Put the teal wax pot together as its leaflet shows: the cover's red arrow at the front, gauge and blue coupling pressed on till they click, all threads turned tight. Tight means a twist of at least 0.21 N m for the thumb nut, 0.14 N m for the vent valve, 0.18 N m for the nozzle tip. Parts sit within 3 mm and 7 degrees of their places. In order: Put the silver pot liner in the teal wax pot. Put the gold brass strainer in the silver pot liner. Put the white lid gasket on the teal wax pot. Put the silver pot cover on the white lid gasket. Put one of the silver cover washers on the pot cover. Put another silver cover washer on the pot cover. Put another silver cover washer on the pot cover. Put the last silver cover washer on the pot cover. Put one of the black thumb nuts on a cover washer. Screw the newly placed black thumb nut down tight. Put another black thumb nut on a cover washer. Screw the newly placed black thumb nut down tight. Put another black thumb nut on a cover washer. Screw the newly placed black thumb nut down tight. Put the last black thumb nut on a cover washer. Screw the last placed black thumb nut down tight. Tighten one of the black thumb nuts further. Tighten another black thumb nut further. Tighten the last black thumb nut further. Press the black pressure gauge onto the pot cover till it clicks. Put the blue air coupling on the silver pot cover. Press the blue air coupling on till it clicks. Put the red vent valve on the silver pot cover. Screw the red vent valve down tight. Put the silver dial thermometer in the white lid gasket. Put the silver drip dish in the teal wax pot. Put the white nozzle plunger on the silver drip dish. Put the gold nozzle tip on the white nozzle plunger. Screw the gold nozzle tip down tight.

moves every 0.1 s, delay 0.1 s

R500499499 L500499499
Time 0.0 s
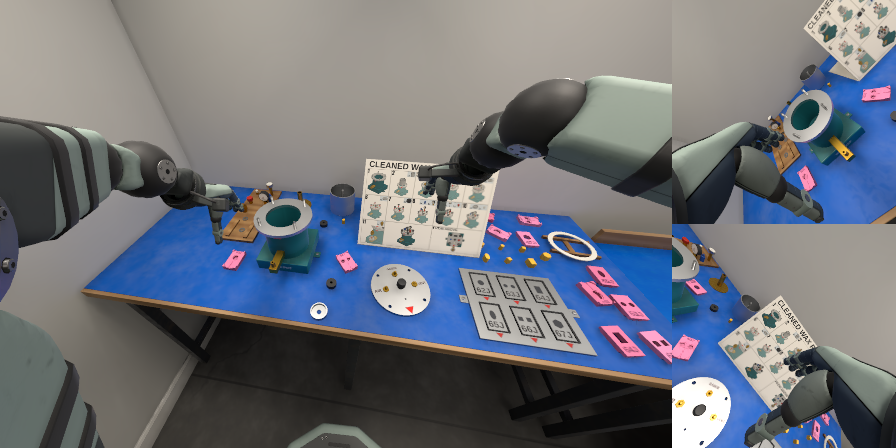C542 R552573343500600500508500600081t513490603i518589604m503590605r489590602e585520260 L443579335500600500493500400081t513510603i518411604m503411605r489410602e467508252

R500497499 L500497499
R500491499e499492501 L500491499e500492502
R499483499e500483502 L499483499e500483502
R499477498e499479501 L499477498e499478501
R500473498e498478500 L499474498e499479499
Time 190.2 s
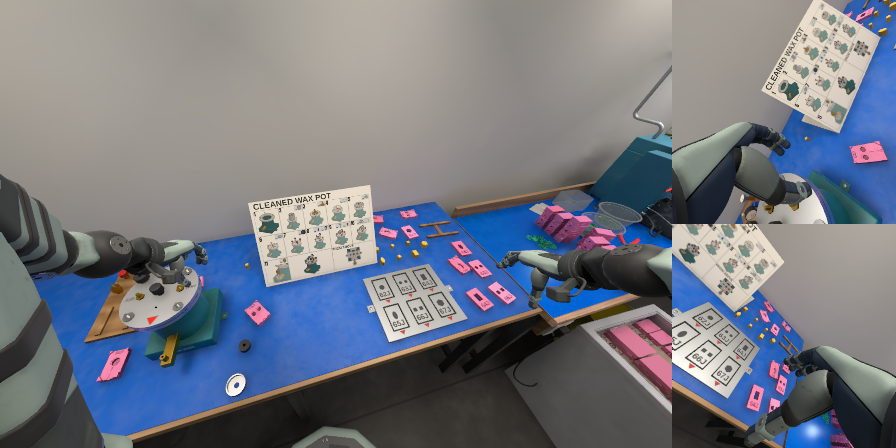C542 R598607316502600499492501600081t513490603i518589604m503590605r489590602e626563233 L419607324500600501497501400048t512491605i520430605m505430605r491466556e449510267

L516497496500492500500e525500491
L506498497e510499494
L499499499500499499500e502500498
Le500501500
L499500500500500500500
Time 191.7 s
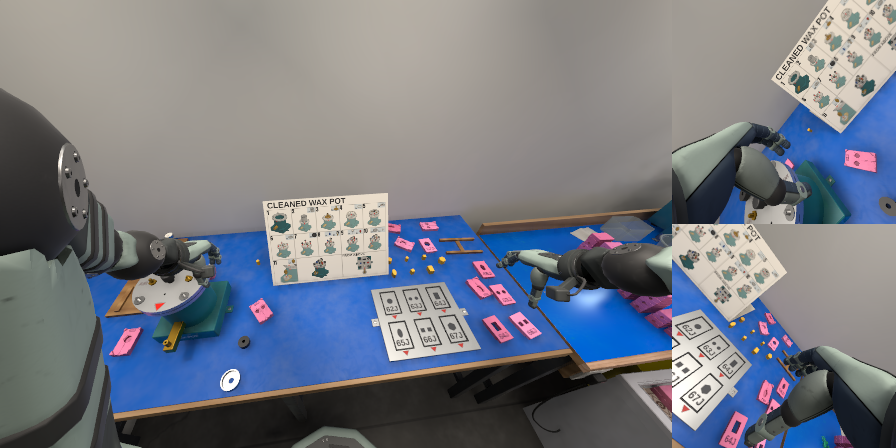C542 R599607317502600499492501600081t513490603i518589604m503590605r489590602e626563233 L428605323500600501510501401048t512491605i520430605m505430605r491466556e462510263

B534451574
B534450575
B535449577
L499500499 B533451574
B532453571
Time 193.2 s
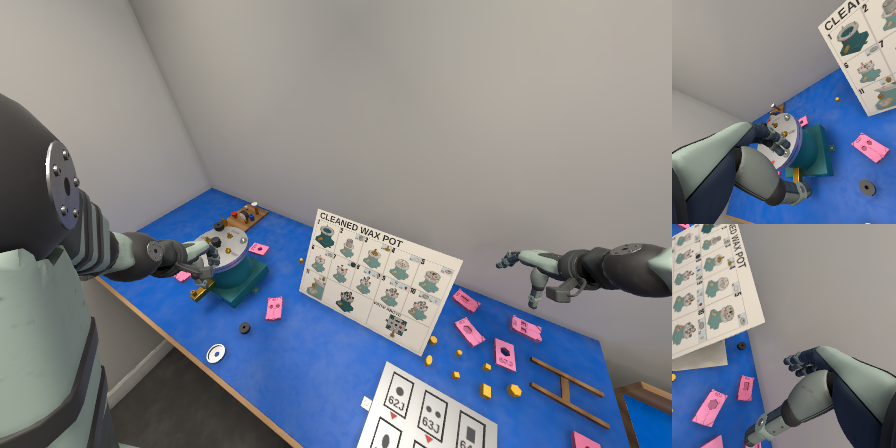C542 R598607316501600499492501600081t513490603i518589604m503590605r489590602e625563232 L427605322500600501510501401048t512491605i520430605m505430605r491466556e461510262

hold
hold
hold
hold
hold
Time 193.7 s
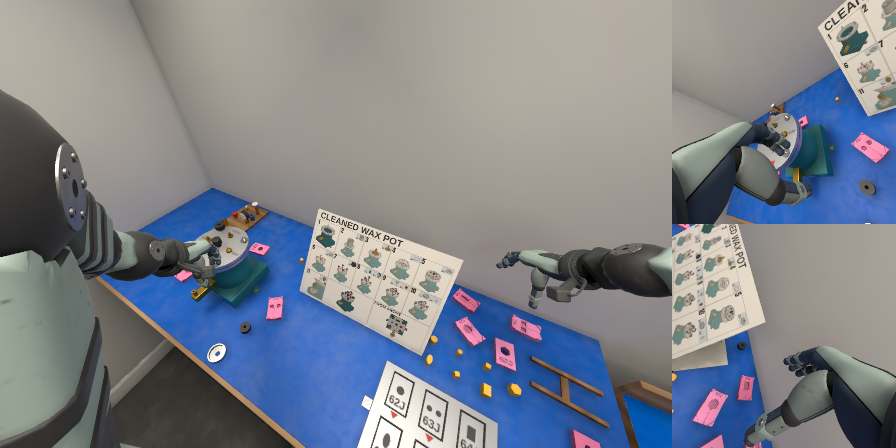C542 R598607316501600499492501600081t513490603i518589604m503590605r489590602e625563232 L428605322500600501510501401048t512491605i520430605m505430605r491466556e462510262

L499507498
L500517498500499500500
L501530497
L502540497500498500500
L502546496500497500500
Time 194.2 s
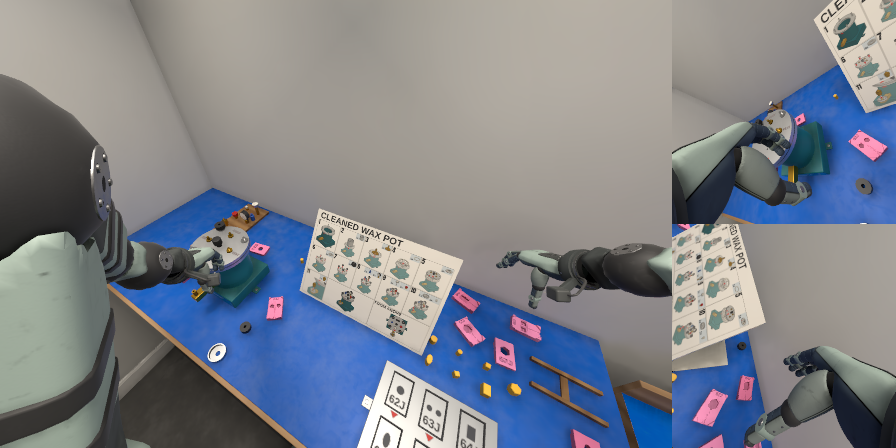C542 R598607316501600499492501600081t513490603i518589604m503590605r489590602e626563233 L429613322500600501511501401048t512491605i520430605m505430605r491466556e460512269

L502548495
L502549495501498500500
L502549496501497500500
L503549495500497499500
L503548495500498499500e503547533
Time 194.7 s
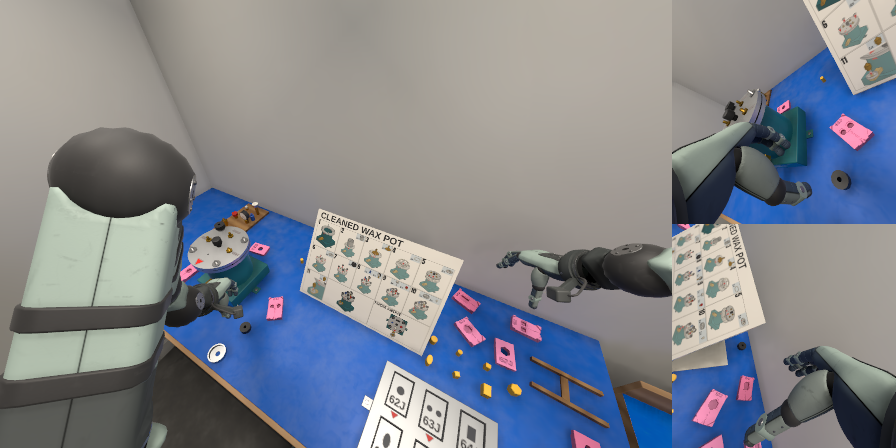C542 R598607316501600499492501600081t513490603i518589604m503590605r489590602e626563232 L430640320499600501516501401048t512491605i520430605m505430605r491466556e456529290

L503545496501498500500e507547527
L502540497501498500500e506541520
L501528498e504529513
L499517498
L499507498
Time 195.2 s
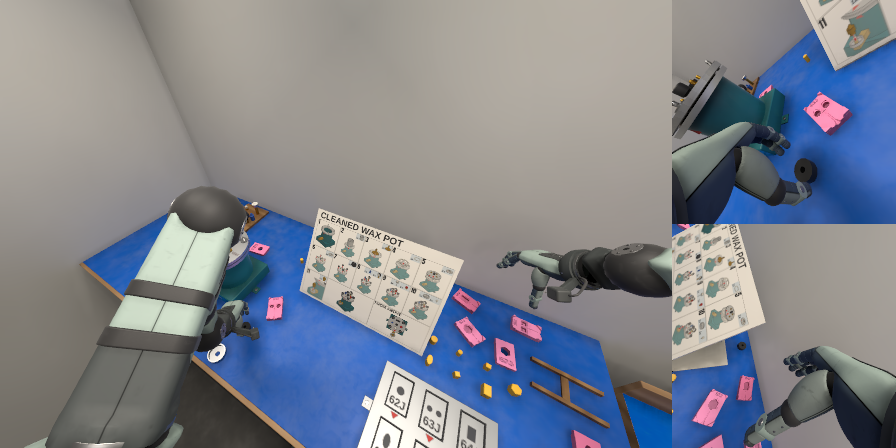C542 R598607316501600499492501600081t513490603i518589604m503590605r489590602e626564232 L432662319500600501519501402048t512491605i520430605m505430605r491466556e457551303

hold
hold
L499500499
hold
L498503500
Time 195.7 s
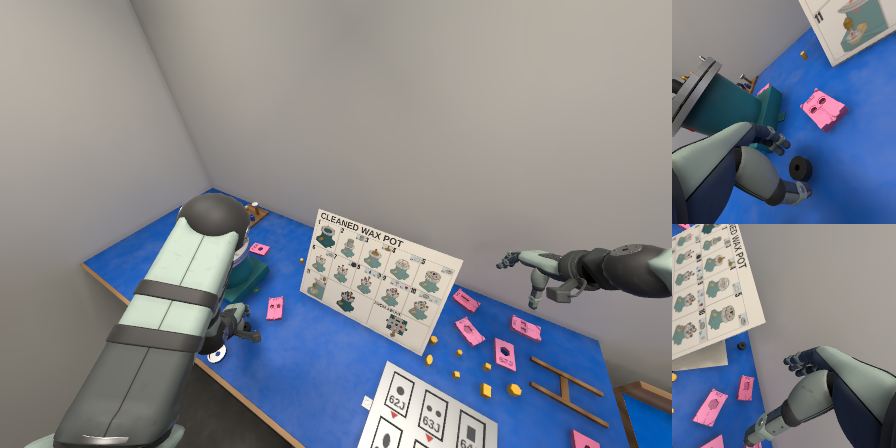C542 R598607316501600499492501600081t513490603i518589604m503590605r489590602e626564232 L432665319500600501519501402048t512491605i520430605m505430605r491466556e457553304

L497506500499499500500
L497509499
L498511499
L499510499
L499506499
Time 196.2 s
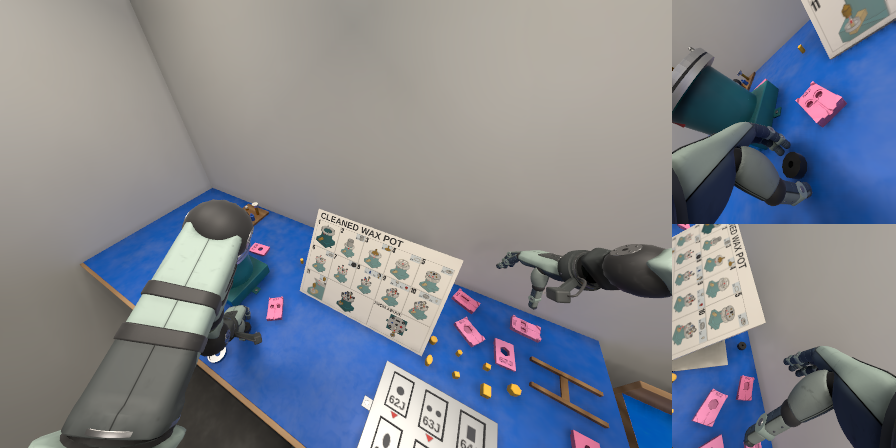C542 R598607316501600499492501600081t513490603i518589604m503590605r489590602e626564232 L431669319500600500520500402048t512491605i520430605m505430605r491466556e457557305

L499503499
hold
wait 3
L498500500
L498500501
hold
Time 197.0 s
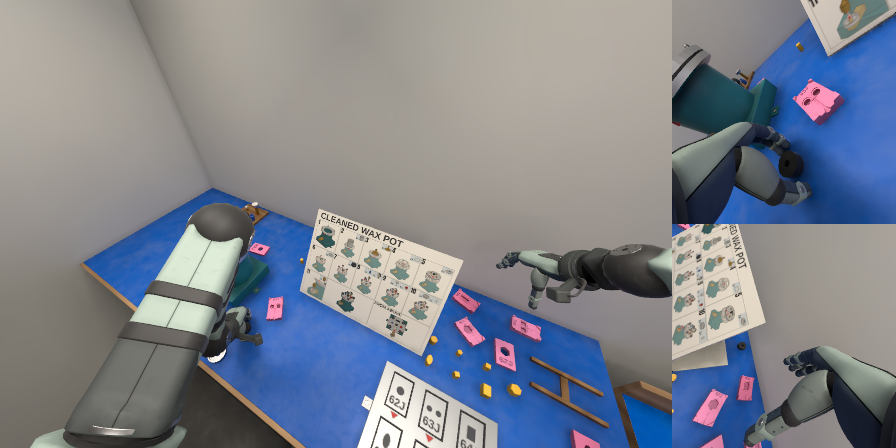C542 R598607316501600499492501600081t513490603i518589604m503590605r489590602e626564232 L431670319500600500520500402048t512491605i520430605m505430605r491466556e457559306

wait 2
Lt500496500i500504500m500503500
Lt500495500i500505500m500505500
Lt500495500i500505500
Lt500496500i500505500m500505500
Lt500496500i500505500m500505500
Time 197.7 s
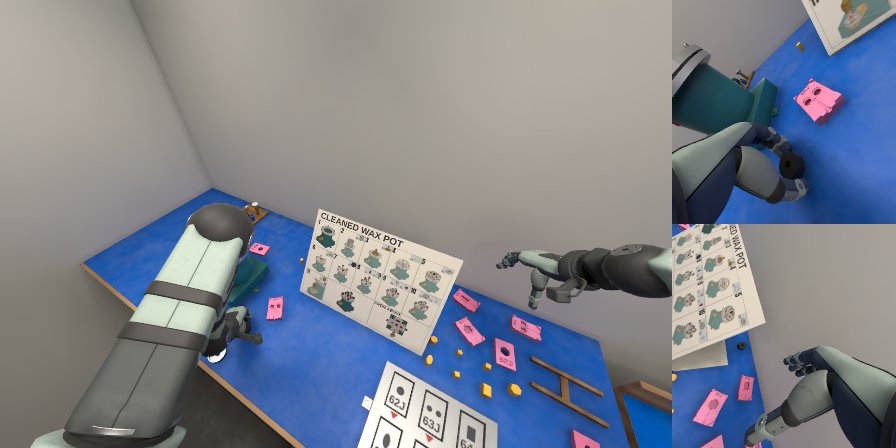C542 R598607316501600499492501600081t513490603i518589604m503590605r489590602e626564232 L431671319500600500520500402039t513487605i520435605m505435605r491466556e457559306

Lt500496500
Lt500496500i500504500m500504500
Lt500496500i500504500m500504500
Lt500495500i500504500m500504500
Lt500495500i500504500m500504500
Lt500500499i500505500m501500500
Lt500495499i500502500m500502500
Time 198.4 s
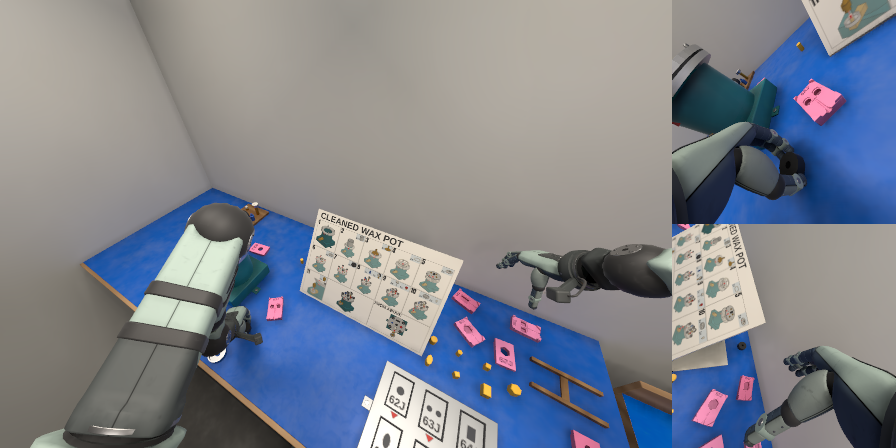C542 R598607316501600499492501600081t513490603i518589604m503590605r489590602e626564232 L431671319500600500520500402026t513481605i520442605m505442605r491466556e457559306

Lt501488497i499504499m500505498r500500498
Lt502482495i499505498m499507497
Lt501486497m500505498r500500497
Lt501486497i499507498m500507498
L499498499r500500498
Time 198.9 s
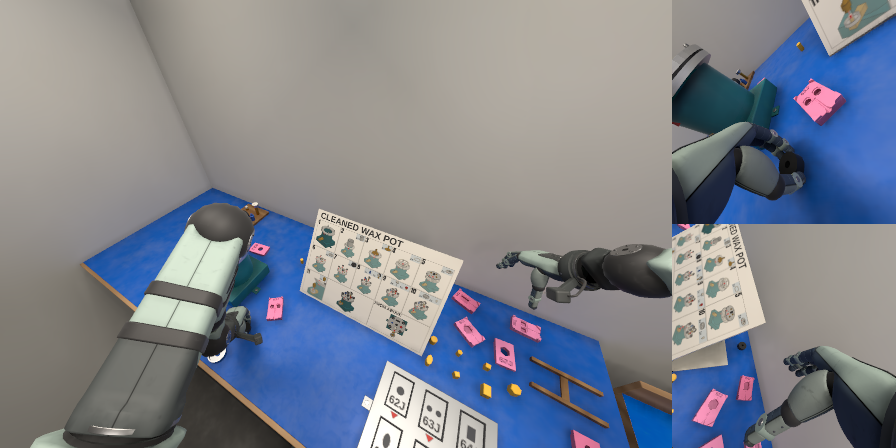C542 R598607316501600499492501600081t513490603i518589604m503590605r489590602e626564232 L431671319500600500520500402024t513478604i520443605m505442605r491466554e457559306

L499494499r500500498
L498486500r500500498
L498476500t501485496r500500498
L496466503m500508497r500500498
L494458508i499508498r500499498
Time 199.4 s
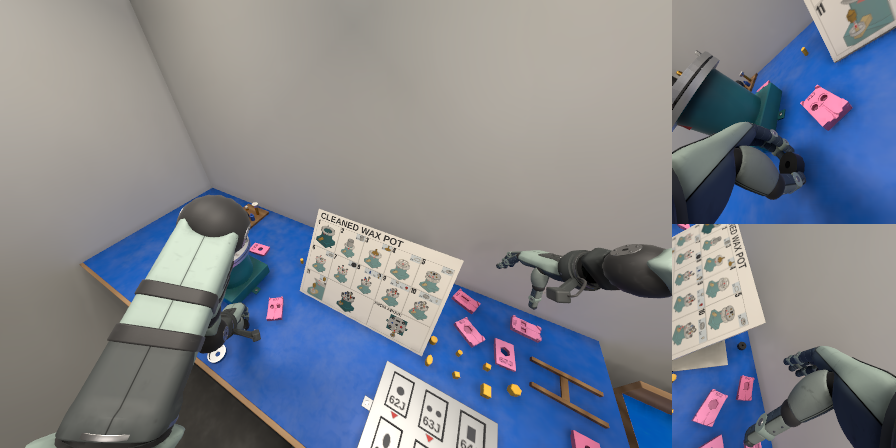C542 R598607316501600499492501600081t513490603i518589604m503590605r489590602e626564232 L430664319500600500520500402024t513479604i520443605m505442605r491466551e457553304

L491454513r500499498e501459478
L488452516t501484495r500499498e502461475
L487452518
L486452520t501483495r500499499
L485454522i499508498m499509497r500499499
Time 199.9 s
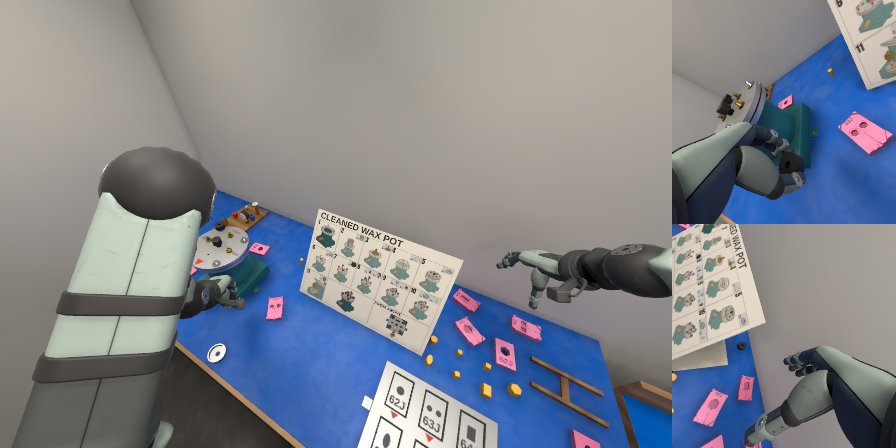C542 R598607316501600499492501600081t513490603i518589604m503590605r489590602e626564232 L426639327500600500520500402023t513479604i520444605m506442605r491465548e457530291

L483456525
L482465527t501482495i499509498r500499499
L481478529m500509497
L483490525
L489499516
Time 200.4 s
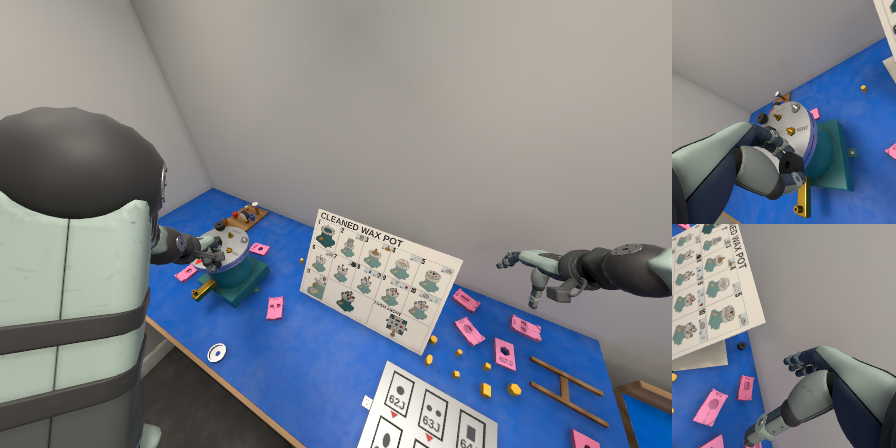C542 R598607316501600499492501600081t513490603i518589604m503590605r489590602e626564233 L417619342500600500520500402023t513478604i520444605m505442605r491464547e453522284

L494503508
hold
hold
hold
hold
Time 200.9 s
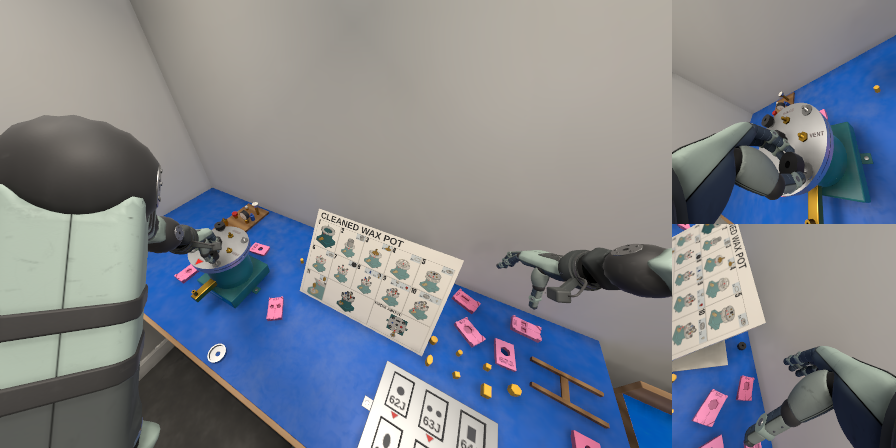C542 R598607316501600499492501600081t513490603i518589604m503590605r489590602e626564232 L414619346500600500520500402023t513478604i520444605m505442605r491464546e451523285

L499502499501500501500
L499504499502500501500
L499505498502500500500
L499505498
L499505498
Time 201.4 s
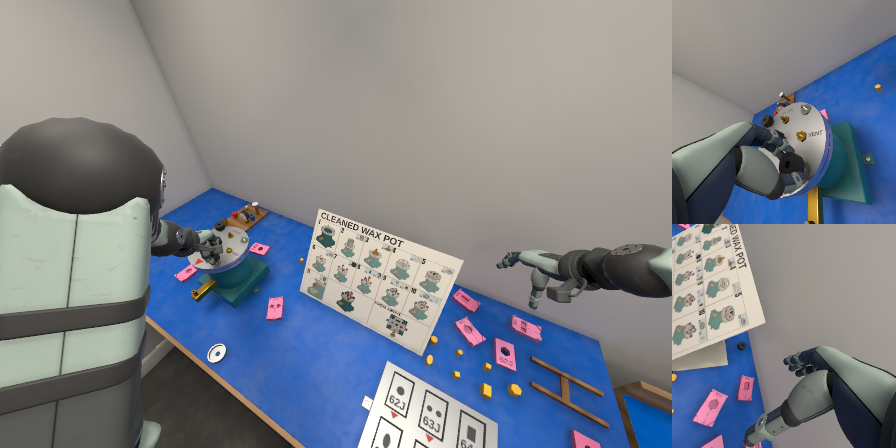C542 R598607316501600499492501600081t513490603i518589604m503590605r489590602e626564232 L414620346499600502520502402023t513478604i520444605m505442605r491464546e451524286

L499504499
L499504499
L499503499t500482495i499509497
hold
hold
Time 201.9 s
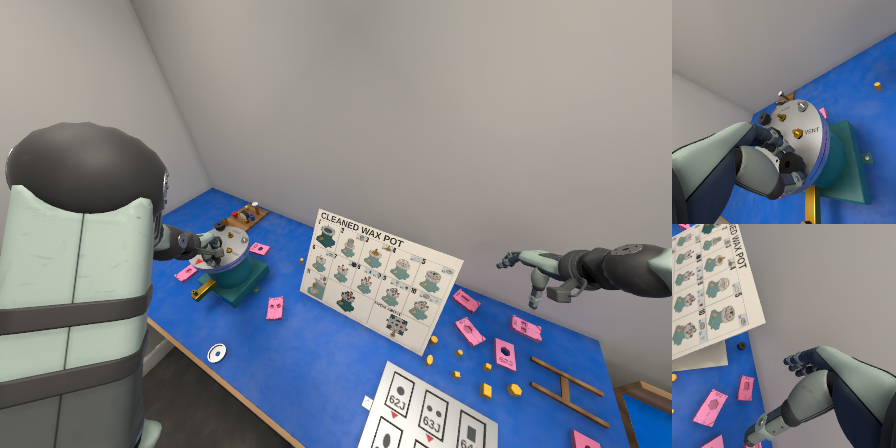C542 R598607316502600499492501600081t513490603i518589604m503590605r489590602e626564232 L414623346499600502520502402023t513478604i520444605m505442605r491464546e450525287

hold
L499500499498504499500
L499501499498522499500
L498501498499540500500
R498499499 L498500498500549500500
L498500499500551499500
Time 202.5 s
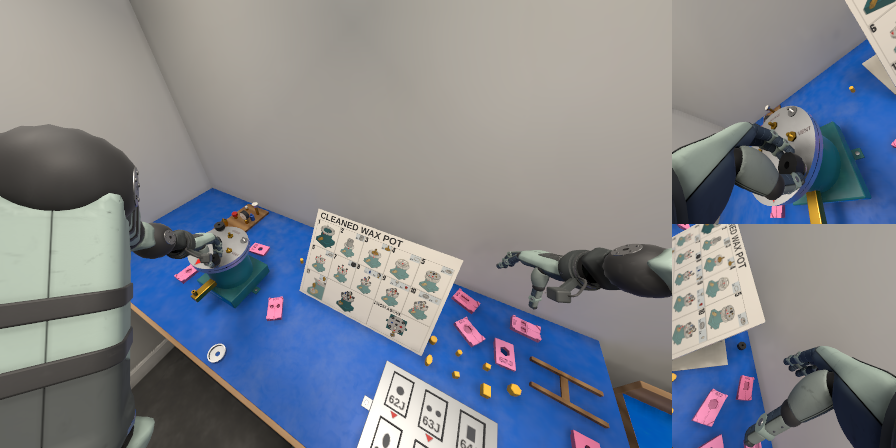C542 R598607316501600499492501600081t513490603i518589604m503590605r489590602e626564232 L414623346500600500488500401023t512478604i520444605m505442605r491464546e440526288

L498501499500551499500
L499500500500551500500
L500501500500550500500
L500501500500549499500e458543503
L500500500500542499500
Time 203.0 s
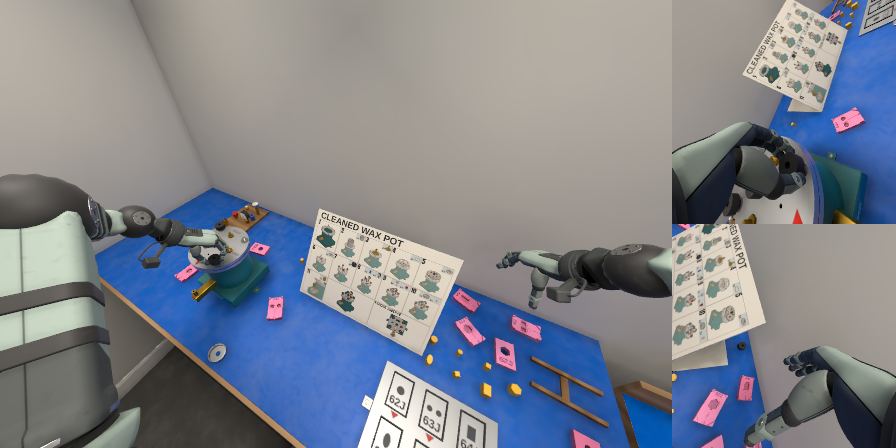C542 R599607316501600499492501600081t513490603i518589604m503590605r489590602e626564233 L414623345499600499411499455023t513479605i520445605m505443605r491464546e418541293

L499499500501533499500e471543500
L499500500501529500500e479536499
L498500500500533501500e489529501
L498499500500540500500e502522507
L499499499499545499500
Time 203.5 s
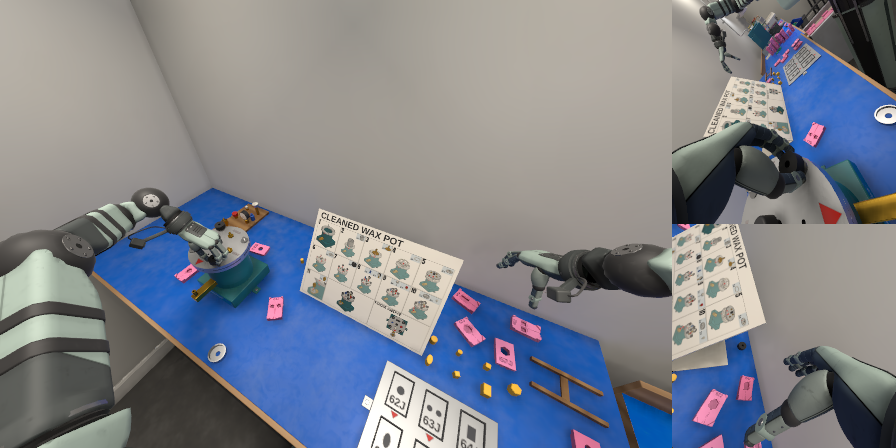C542 R599607316501600499492501600081t513490603i518589604m503590605r489590602e626564233 L414624346499600500403499524023t513478604i520443605m505442605r491464546e403561292

L500500500499548500500e524515520
L501500500500549500500e530504519
L502500499501549500500e533498517
L502500499501550500500e534492515
L502500500501551500500e534488512
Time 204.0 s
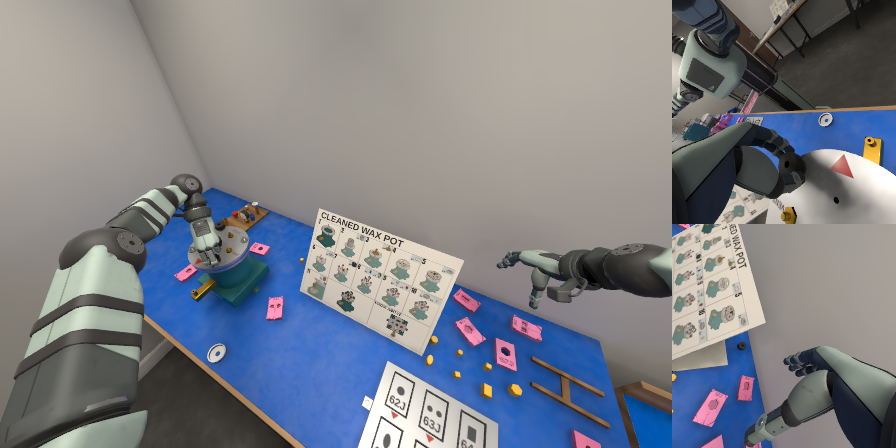C542 R599607316502600499492501600081t513490603i518589604m503590605r489590602e626564232 L413624346500600499460500592023t513478604i520444605m505442605r491464546e416566300

L501499500500541501500
L501499499500521501500
hold
hold
hold
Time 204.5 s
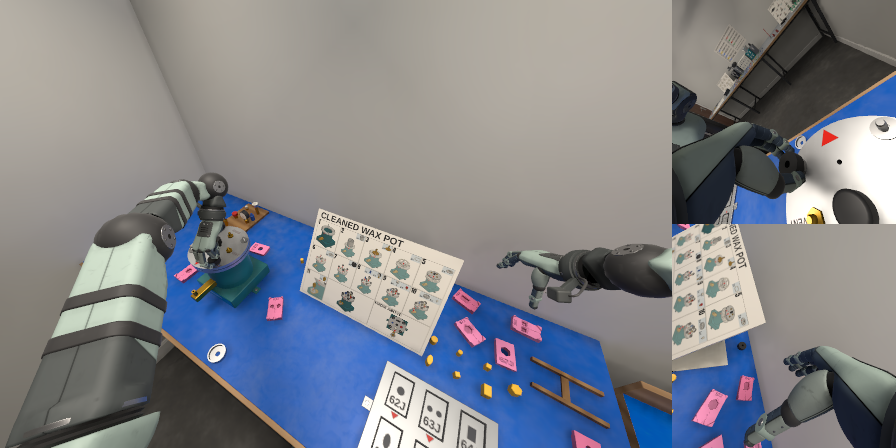C542 R598607316502600499492501600081t513490603i518589604m503590605r489590602e626564232 L413623346499600499516501599023t513478605i520444605m505442605r491464546e425562303

Lt499490498i499505499m500506499
Lt500499500i500501500m500501500
Lt500501500i500499500m500499500
hold
Lt500501500i500499500m500499500
Lm500499500
Lt500505500i500496500m500496500
Lt499508500i499491500m500491500r500501504
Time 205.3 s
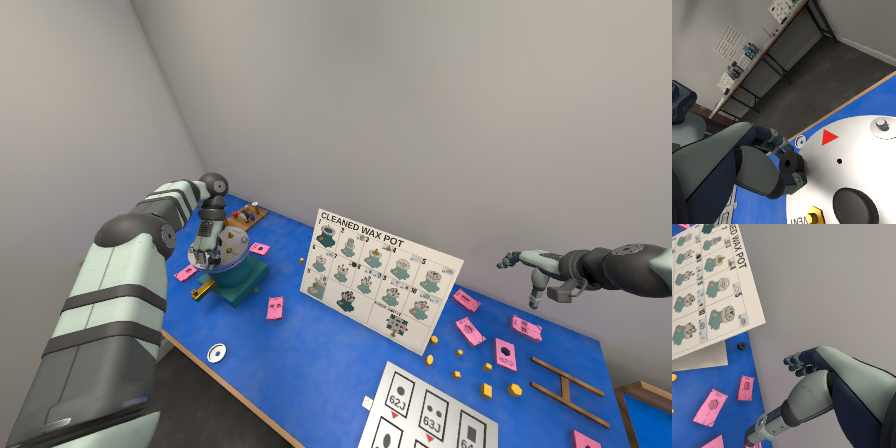C542 R599607316502600499492501600081t513490603i518589604m503590605r489590602e626564232 L413623346499600499516501599027t513480605i521441605m505439606r491464546e425562304

Lt499511500i499486500m500489500r500503505
Lt499512500i499487500m500489500r500502506
Lt500512500i500489500m500489500r500501505
Lt500509500m500493500r500500504
hold
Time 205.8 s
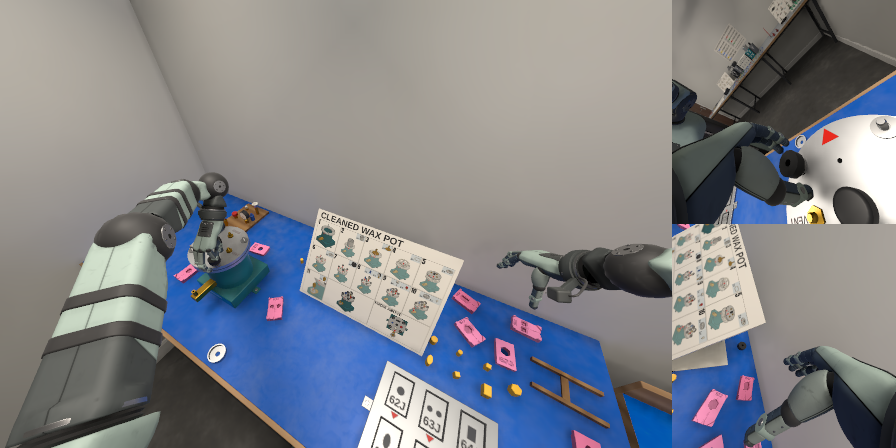C542 R599607316502600499492501600081t513490603i518589604m503590605r489590602e626564232 L413623346499600499516501599058t512495605i520424606m505424606r491466553e425562304

hold
L499499495
L498499489500501500500
L498499485500502500500
L498499484
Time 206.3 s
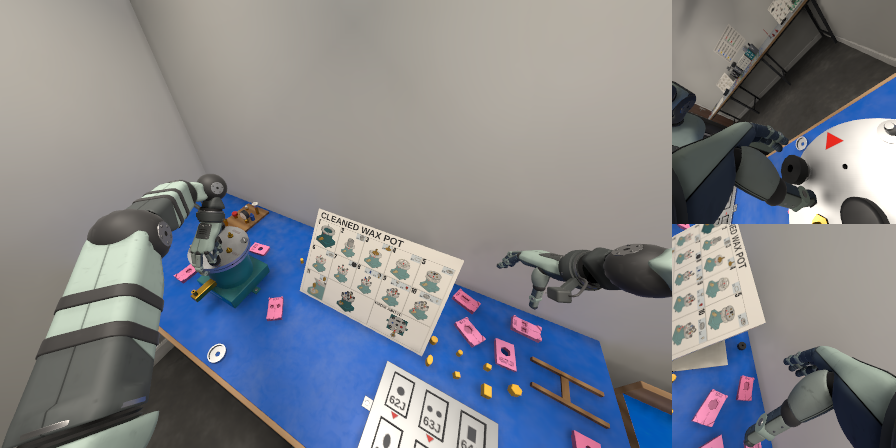C542 R599607316502600499492501600081t513490603i518589604m503590605r489590602e626564232 L413623343499600499517501599064t512499605i520422605m505422606r491466555e425560303

L500499486
L505500489
L507500490
L506500487t498493501e511491500
L502500486t498491501e511491500
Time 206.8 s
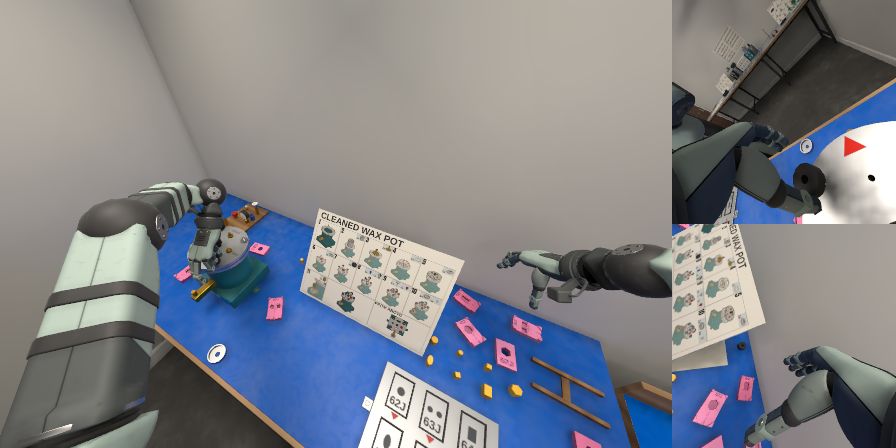C542 R599607316502600499492501600081t513490603i518589604m503590605r489590602e626564231 L415623338499600499517501599071t513506604i520422605m505422606r491466555e427554301

L497500486t500488501e508494500
L491500488t502488501
L487500491t505488501
L485501496t508491501e497501500
L485501501t510496501
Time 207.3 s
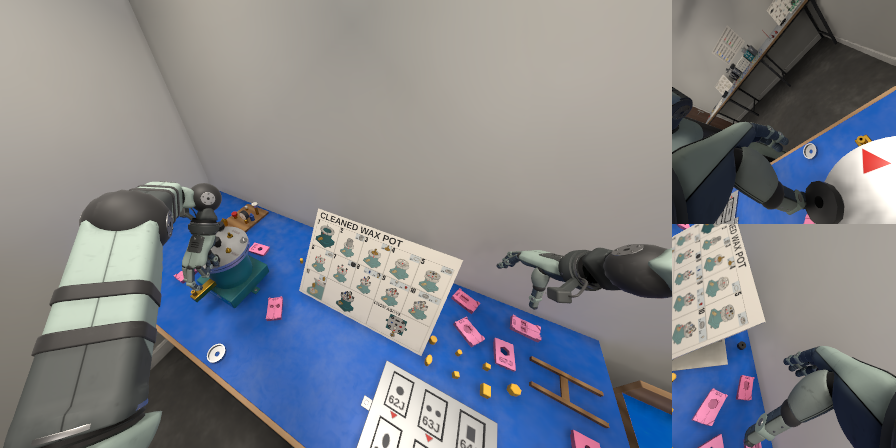C542 R598607316501600499492501600081t513490603i518589604m503590605r489590602e625564232 L412623333499600499518501598059t505494604i520422605m505422606r491466555e430551302

L488501506t511502501
L492502510t509506501
L497502512t507509500
L503501511t503512500
L508500508t499513499
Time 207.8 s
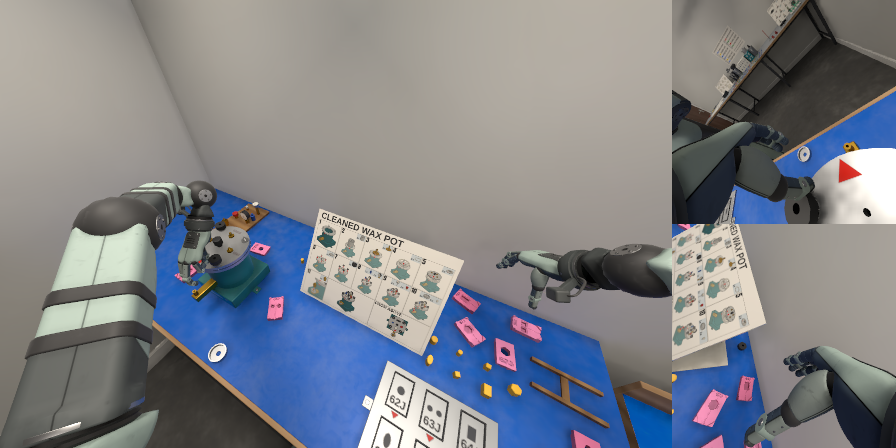C542 R599607316502600499492501600081t513490603i518589604m503590605r489590602e626564232 L409623338499600499517501599055t519490605i520422605m505422606r491466555e427553302

L511499505t496512499
L513499501t494510499
L513499497t493507499
L511499493t492502500
L507500489t490498500
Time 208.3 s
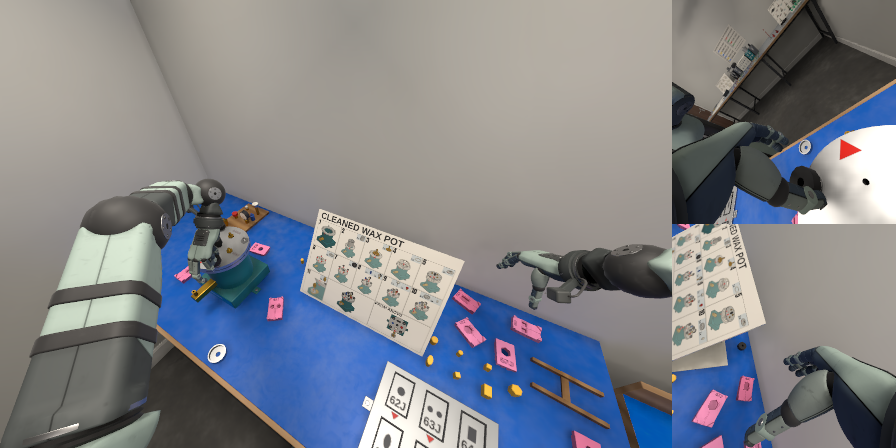C542 R599607316502600499492501600081t513490603i518589604m503590605r489590602e626564232 L414623339499600499516501599072t520506603i520422605m505422606r491466555e429553302

L503500486t489494500
L497499485t491492501
L492499487t496491501
L488500491t501492501
L486501496t505491501
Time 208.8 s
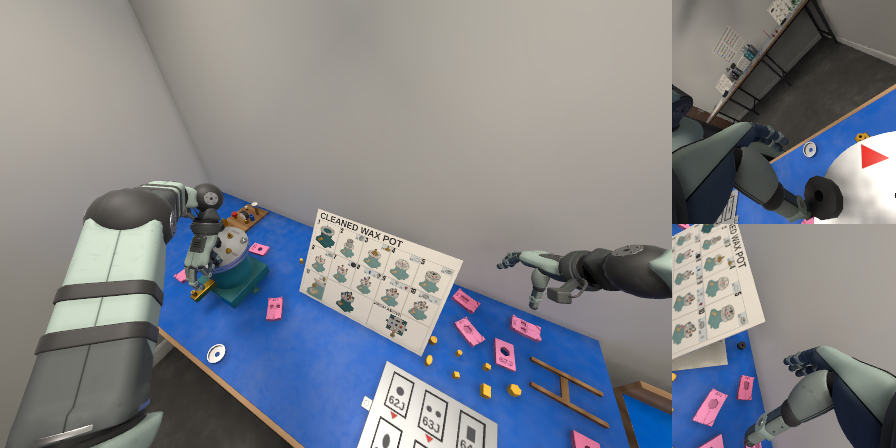C542 R598607316501600499492501600081t513490603i518589604m503590605r489590602e626564232 L414623334499600499517501599069t504504603i520422605m505422606r491466555e432550302

L486501501t509493501
L487501505t513496502
L489501509t516500502
L493502512t517507502
L500503513t517514501
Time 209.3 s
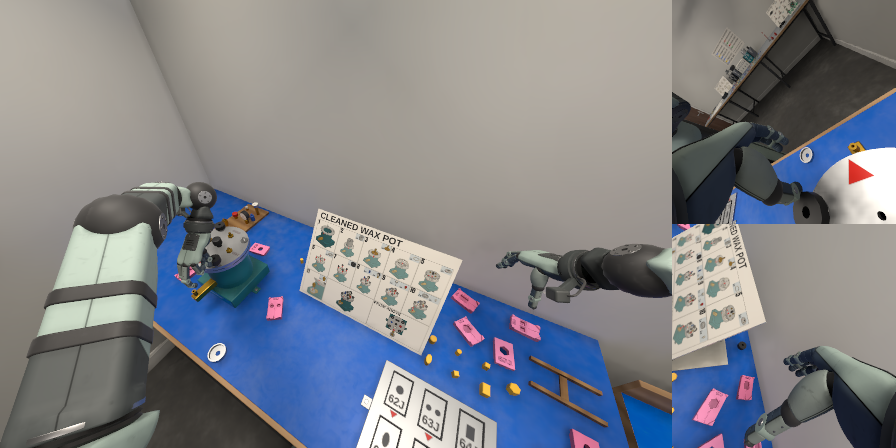C542 R598607317501600499492501600081t513490603i518589604m503590605r489590602e625564233 L408623336499600499518501598049t508483604i520422605m505422606r491466555e427552303

L507503511t511518500
L512501507t504518499
L514499502t499514499
L512498495t498508499
L509499491
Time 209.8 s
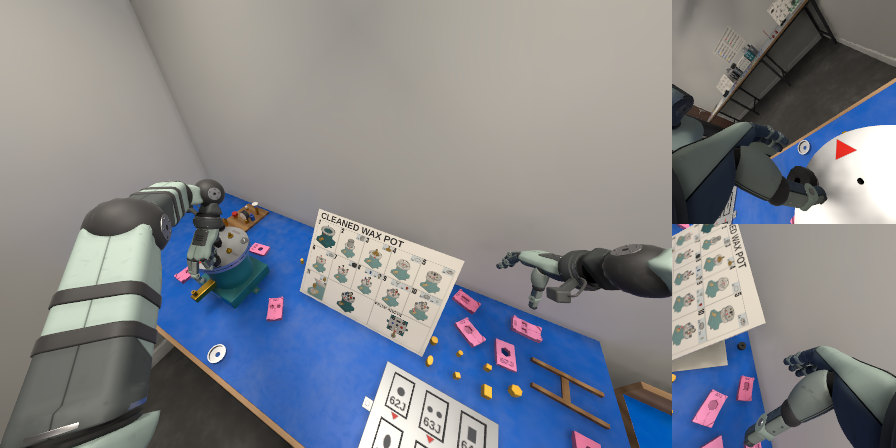C542 R598607316501600499492501600081t513490603i518589604m503590605r489590602e626564232 L413624339499600499517501599070t523504604i520422605m505422606r491466555e428554302

L504500489t495500500
L501500487t494496501
L497500486t490492502
L492500486t491488502
L487500487t495486502
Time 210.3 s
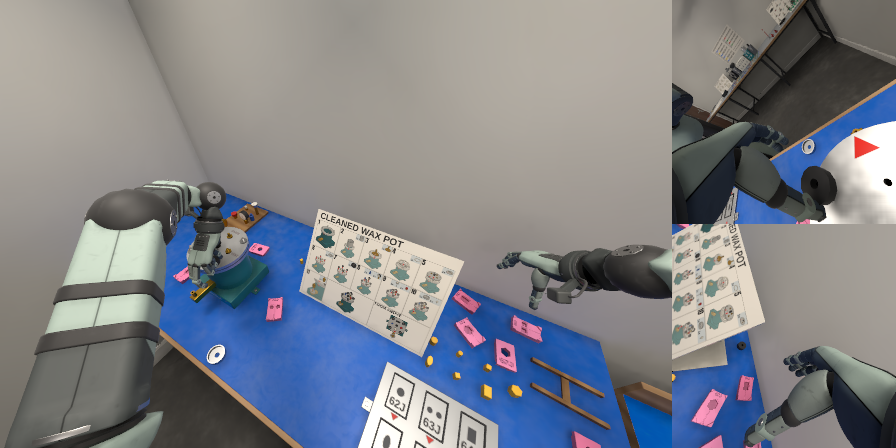C543 R598607316501600499492502600081t513490603i518589604m503590605r489590602e626564231 L415623334499600499518501598076t512510603i520422605m505422606r491466555e432550301

L484501492t501485502
L483502499t507487501
L485502506t512491501
L489502510t516496502
L493502511t516504502
